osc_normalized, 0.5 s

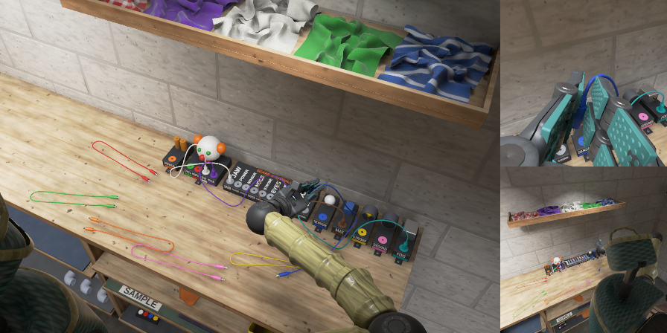R 762 -436 1174, 86 -42 -30, -51 -78 -36, 11. Camera -117 -545 2249, 63 22 -75, 33 -95 0

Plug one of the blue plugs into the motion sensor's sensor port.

[0.410, -0.134, -0.599, -0.339, -0.124, 0.237, 0.99]
